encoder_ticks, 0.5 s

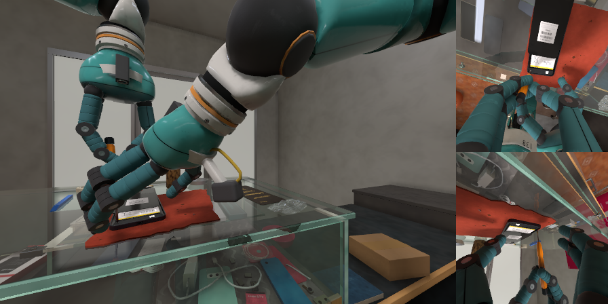R joints 115 59 -100 134 47 -48 -6, 429 -7 47, 56 46 -69, -63 77 0, 85, tips 0 -51 145, 12 51 147, -12 51 147. L joints 114 40 -80 84 -70 92 -8, 460 26 103, 0 1 -100, 24 -97 -1, 0, tips 0 3 143, 12 -6 145, -12 -3 145. Torso joints 484. Base. Head -22 0. Camera 191 -34 113, 92 -38 0, -38 -92 0
3354,2722,914,3577,2586,1506,1984,85,0,-51,145,12,51,147,-12,51,147,3343,2503,1142,3004,1257,3100,1955,0,0,3,143,12,-6,145,-12,-3,145,484,0,0,2048,1793,2048

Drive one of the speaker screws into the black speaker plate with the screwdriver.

3353,2722,914,3576,2586,1507,1984,85,0,-52,146,12,51,147,-12,51,147,3293,2497,1218,3019,1207,3146,1292,0,0,0,142,12,-3,144,-12,-4,144,484,0,0,2048,1793,2048
